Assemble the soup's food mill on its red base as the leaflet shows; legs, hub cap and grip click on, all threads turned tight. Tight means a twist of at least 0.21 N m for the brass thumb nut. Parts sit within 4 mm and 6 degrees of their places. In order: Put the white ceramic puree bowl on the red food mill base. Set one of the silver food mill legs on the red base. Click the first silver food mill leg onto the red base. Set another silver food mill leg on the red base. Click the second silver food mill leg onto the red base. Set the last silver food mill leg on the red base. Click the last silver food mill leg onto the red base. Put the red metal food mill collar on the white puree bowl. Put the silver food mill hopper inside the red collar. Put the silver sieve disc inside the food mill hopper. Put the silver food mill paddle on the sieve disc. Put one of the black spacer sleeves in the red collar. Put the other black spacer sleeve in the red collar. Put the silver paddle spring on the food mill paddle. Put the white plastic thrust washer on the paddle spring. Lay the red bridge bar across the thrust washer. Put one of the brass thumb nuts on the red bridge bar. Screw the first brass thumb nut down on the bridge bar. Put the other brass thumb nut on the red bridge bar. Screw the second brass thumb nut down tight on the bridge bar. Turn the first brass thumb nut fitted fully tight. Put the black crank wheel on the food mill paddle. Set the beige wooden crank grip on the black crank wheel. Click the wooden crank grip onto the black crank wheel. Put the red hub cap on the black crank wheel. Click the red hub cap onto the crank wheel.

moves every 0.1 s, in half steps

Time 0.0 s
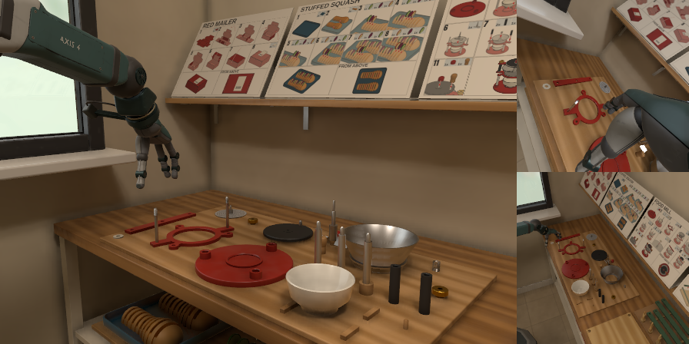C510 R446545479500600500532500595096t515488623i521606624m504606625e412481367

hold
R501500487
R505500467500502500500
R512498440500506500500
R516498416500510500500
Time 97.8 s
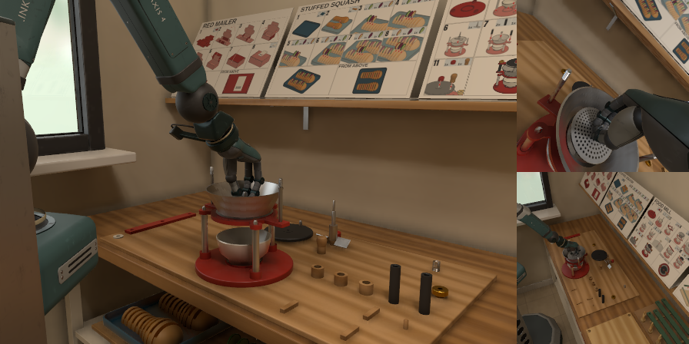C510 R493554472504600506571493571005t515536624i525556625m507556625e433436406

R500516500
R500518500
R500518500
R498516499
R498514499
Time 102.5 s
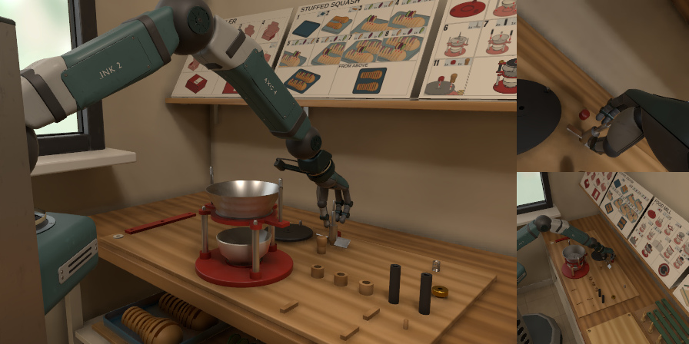C510 R545578505505600504576494565031t516524624i524569625m507569625e470473435

R500530500
R500516500
hold
hold
Rt499503500i500496500m499496500
hold
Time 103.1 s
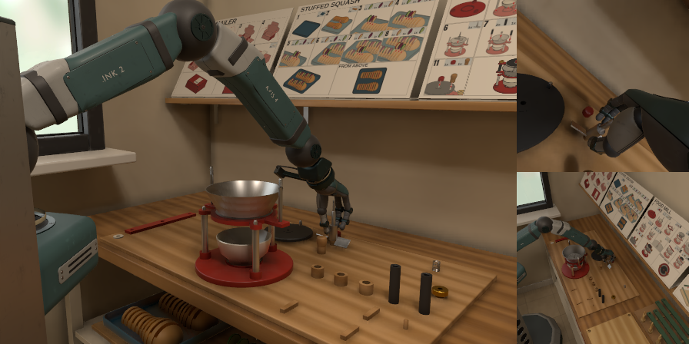C510 R545581505505600504576494565029t515524624i524569625m507568625e471476436

Ri500496500m500496500
Rt500503500i500496500m500496500
Ri500496500m500496500
Rt500503500i500496500m500496500
Ri500495500m500496500
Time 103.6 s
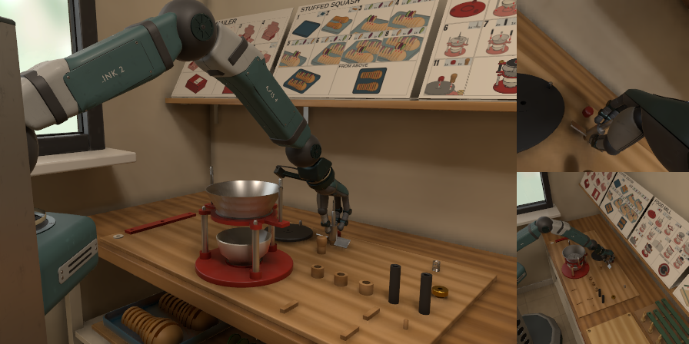C510 R545581505505600504576494565019t515528624i524562625m506562625e471476436

Rt500503500i500495500m500496500
Rt500503500i500495500m500495500
Rt500499500i500495500m500501500
Rt500505499i499498499m500498499
Rt501511497i499497498m500496497
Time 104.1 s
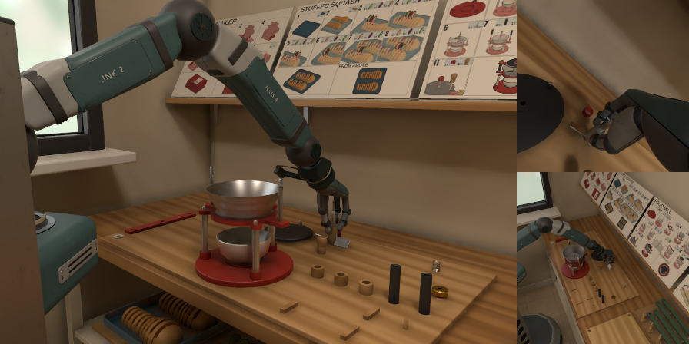C510 R545581505505600504576494565015t515528624i524557626m506559625e471475436

Rt502514496i498496497m500494497
Rt501510497i499496498m500496498
Rt501510498i499495499m499495499
Ri499494499
Rm500494498
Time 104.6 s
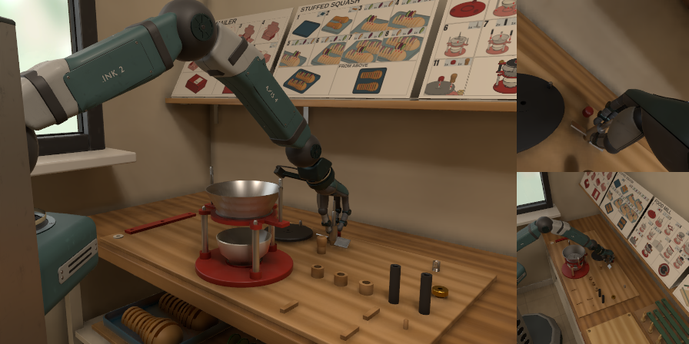C510 R545581505505600504576494565012t515531624i524558625m506559625e471476436

R500498500t501511497i499494498
R500484500
R500468500t501512497
R500454500
R498444499t501513496i498494498m499494497
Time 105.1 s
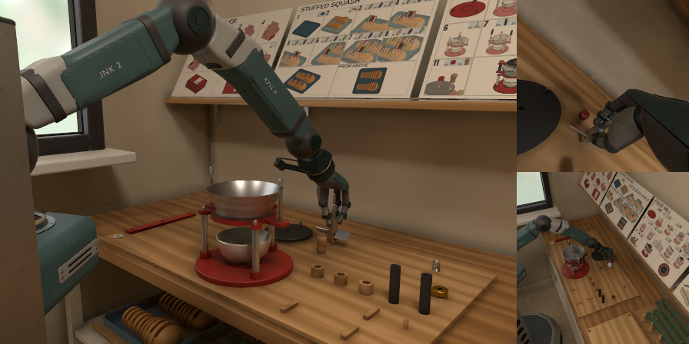C510 R545576505505600504576494565012t515530624i524557625m507558625e470472435

R499424497t502515495i498493497m499493496
R493406495
R478398486m500493497
R458398476t501514496
R440412462500498500500
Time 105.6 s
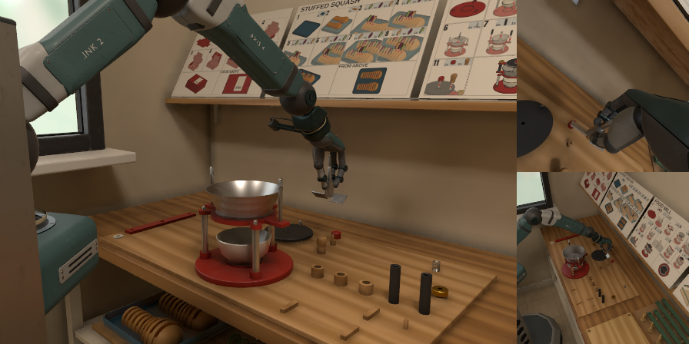C510 R541550502505600505575493565012t515531624i524558625m507558625e460457427

R425430451
R414444447499496502500
R408454444
R407462443499496502500
R405472443499496502500
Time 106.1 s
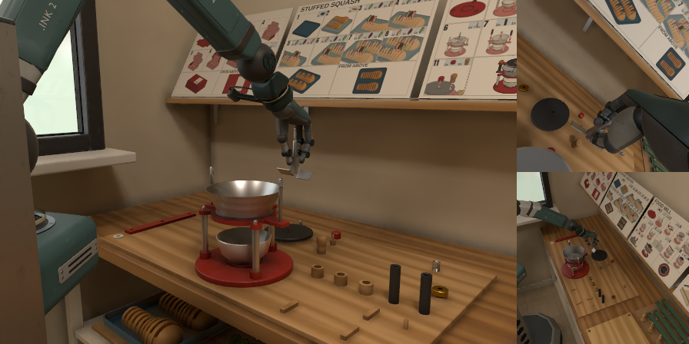C510 R520536490505600505574493567012t515531624i524557625m507558625e441440411

R403490442499494502500
R407508443497494501500
R421530452499494502500
R436546462499496502500
R458548476
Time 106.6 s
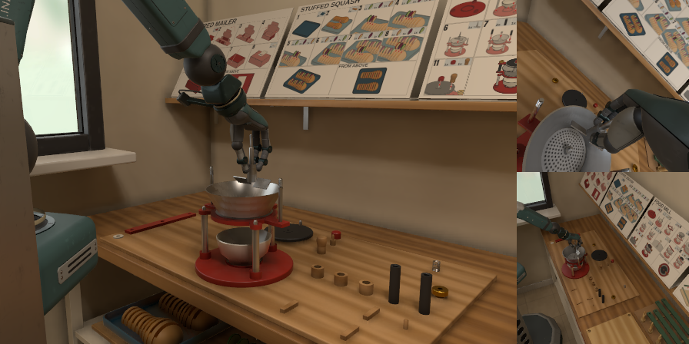C510 R495539474505600505570493571012t515531624i524557625m507558625e427434399

R480538490
R493522497
hold
hold
hold
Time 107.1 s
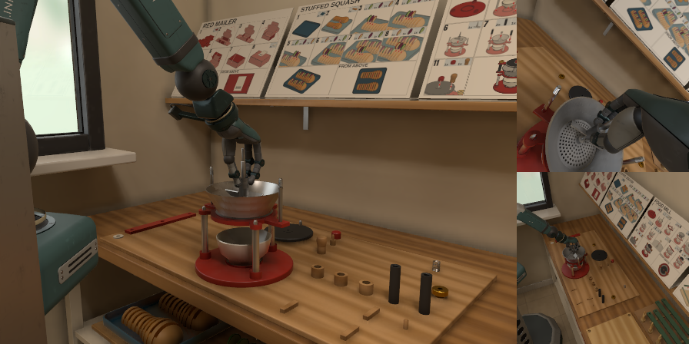C510 R493545472504600505570494571012t515531624i524557625m507558625e428434400

R499504502497498501500
R499510502496496500500
R499512502496496500500
R499512502
R500508500
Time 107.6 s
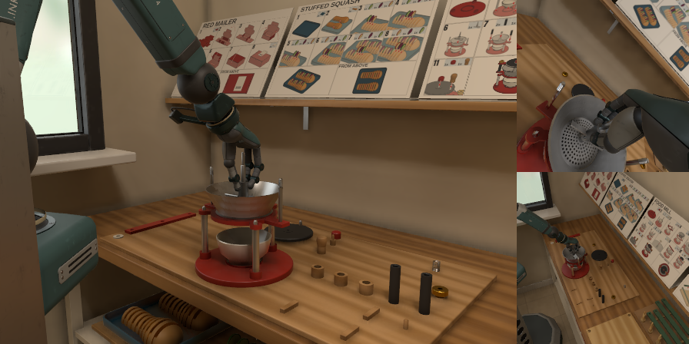C510 R492547473504600502569496573012t515531624i524557625m507558625e429435402

R500506500
R500510500
R500514500
R500516500
R500514500502502501500
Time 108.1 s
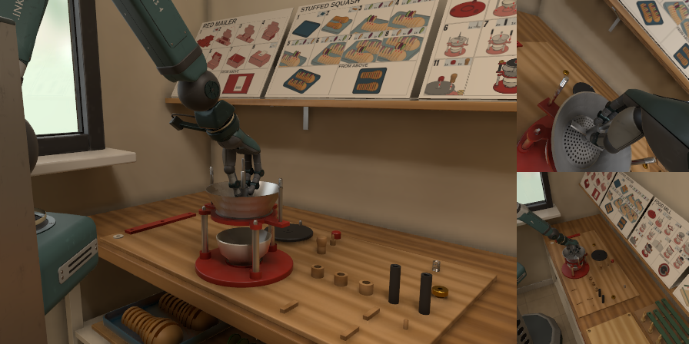C510 R492550473504600502569496573012t515531624i524557625m507558625e431435404

R500510500
R500506500502504501500
R500502500503506503500
hold
R501500498502504501500
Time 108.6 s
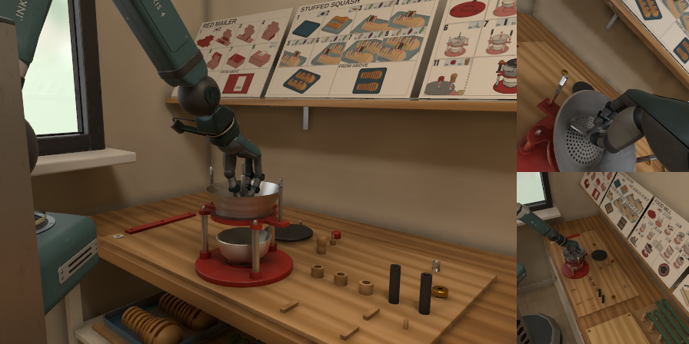C510 R492552473502600504571496570012t515531624i524557625m507558625e432436405

R501500498504506502500
R500500500503506503500
R500500500501504503500
hold
R500500500
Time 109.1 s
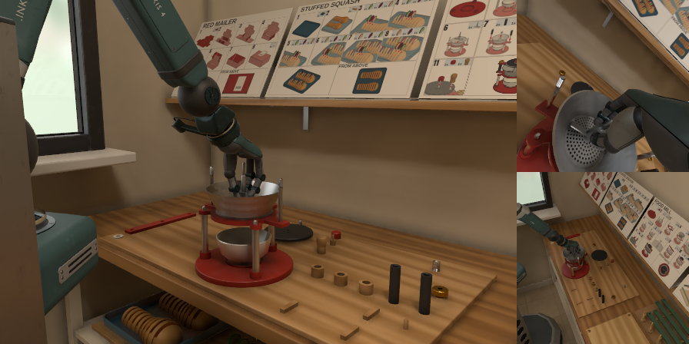C510 R493552473500600506574496567012t515531624i524557625m507558625e432436405

hold
Rt501515495i499494498
hold
hold
Rt501511497i499495499m499495498
R500498500t500504499i500498499m500498499
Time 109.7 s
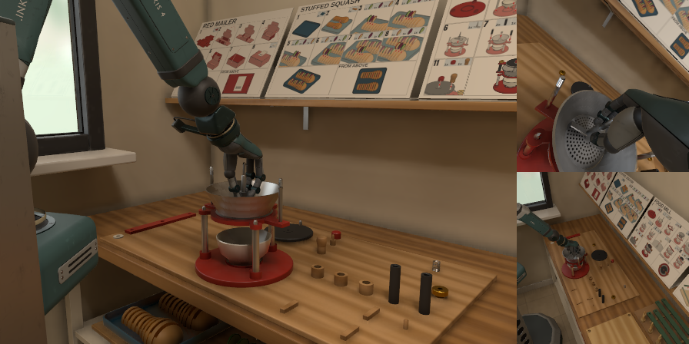C510 R493552473500600506574496567012t515531624i524558625m507558625e432436405

Rt500499500i500501500m500501500
Rt500497500i500503500m500503500
Rt500495500i500505500m500505500
Rt500492500i500511500m500511500
Rt500495500i499509500m500508500
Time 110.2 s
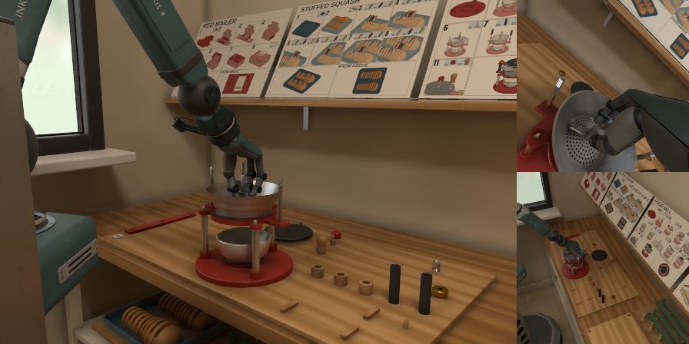C510 R493552473500600506574496567024t515525624i524564625m507565625e432436405

Rt500499500
R500498500t500502500i499500500m500499500
R500482500i500499500m500499500
R501460498
R509436495500502500500
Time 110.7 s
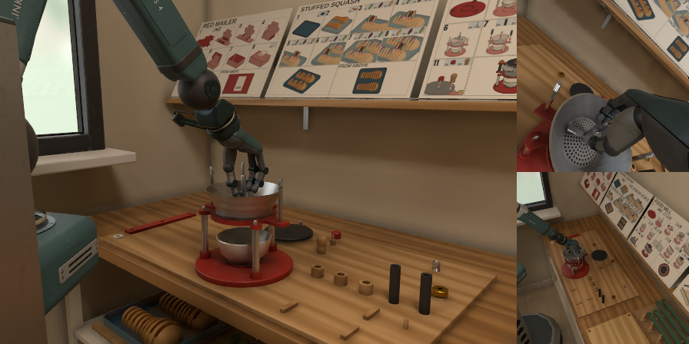C510 R493549473500600506574496567029t515525624i523568625m506568625e430435402

R521420487500506500500
R545428471500512500500
R570446458498518499500
R590474446499520497500
R599500440499522497500
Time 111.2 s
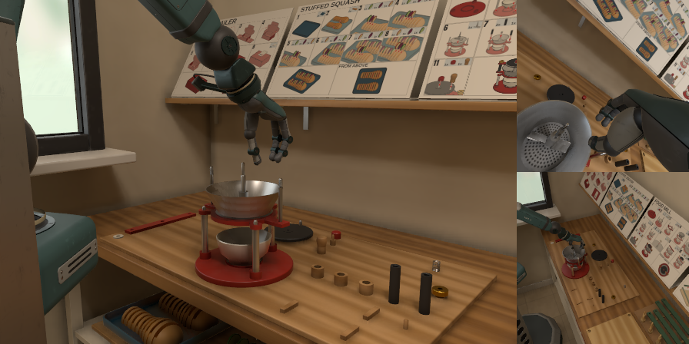C510 R507532464502600506582495558028t515525624i524568625m506568625e426433396

R600522438499522497500
R601538436499522497500
R598550437499520497500
R595556438499518497500
R593558439497516497500
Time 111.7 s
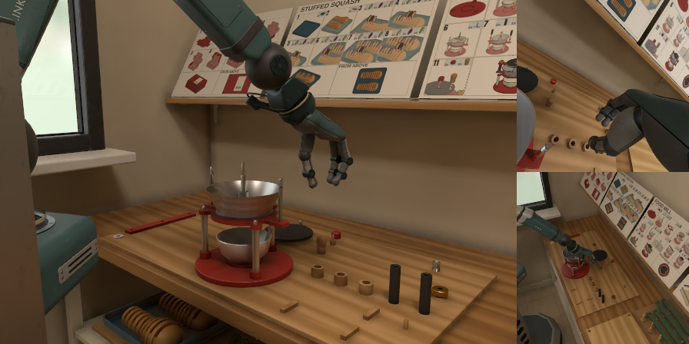C510 R533542449504600504591495541028t515525624i524568625m506568625e442438401

R591558438497516497500
R590560440499514497500
R585566442499514497500
R572572452500510496500
R554574464499508497500
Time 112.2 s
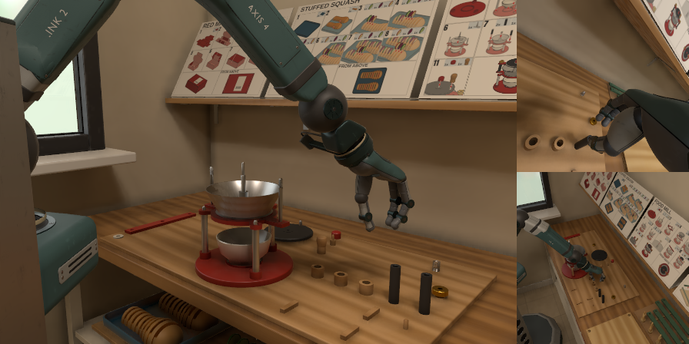C510 R554557435505600502595494529028t515525624i524568625m506568625e463449402

R531562478
R514546488
R504524495
R501508498501500498500
hold
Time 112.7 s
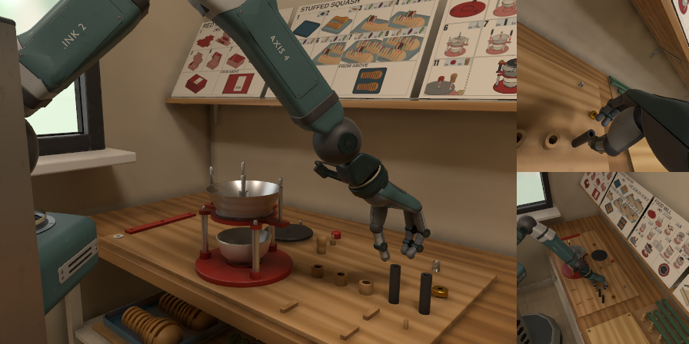C510 R560569431507600502596493527028t515525624i524568625m506568625e471455403

hold
R498518499
R498534499
R500538500
R500530500
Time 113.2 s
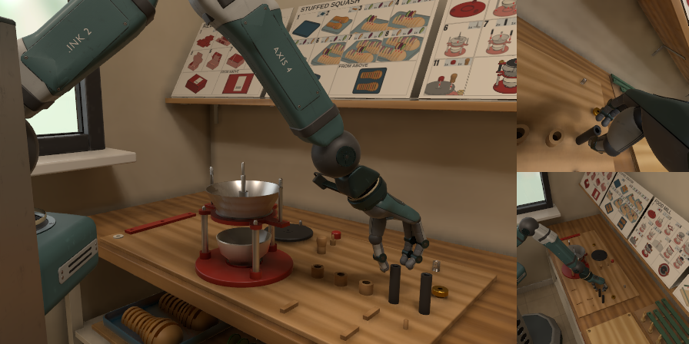C510 R560574431507600502596493527028t515525624i524568625m506568625e474458404

R500516500
R500504500
hold
Rt500504500i500495500m500495500
R500500500
Ri500495500m500495500
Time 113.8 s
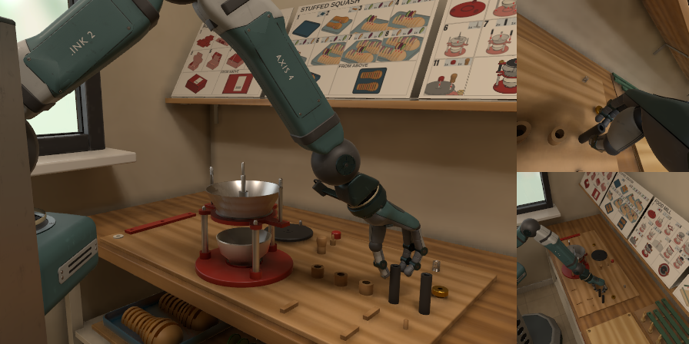C510 R560577431507600502596493527022t515528624i524565625m506565625e475459404

Rt500503500i500495500m500495500
Rt500503500i500495500m500495500
Rt500503500i500494500m500495500
Rt500504500i500494500m500495500
Rt500499500i500494500m500495500
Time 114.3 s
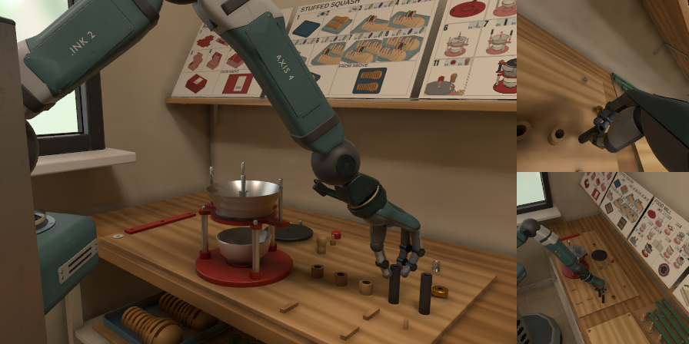C510 R560577431507600502596493527012t515531624i524558626m506558626e475459404

Rt500501500i500498500m500499500
Rt501507498i499497498m500498498
Rt501515496i499496497m499496497
Rt502517495i498493497m499494497
Rt501515495
